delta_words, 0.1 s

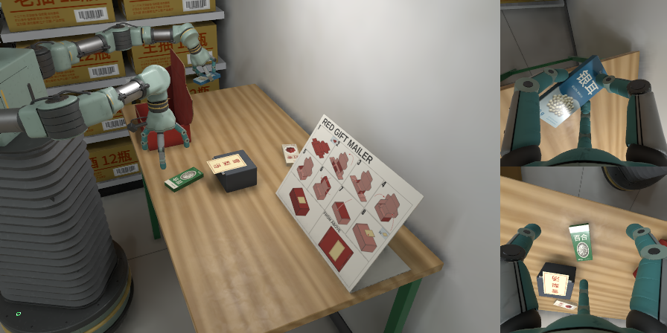R -268 690 1054, 0 100 -2, -10 2 99, 136, tips 0 -76 147, 66 38 147, -65 38 147. L -192 738 1792, 32 90 31, 65 -44 62, 52, tips 0 29 145, 33 -15 146, -33 -14 146. Base. Camera 828, 0 58 82, 100 0 0

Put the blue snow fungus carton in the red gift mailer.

R left 1 up 1 tipaway 0 open 1t500500500i500500500m500500500 L left 1 up 1 close 15t500500500i489502498m511502498 B501492508
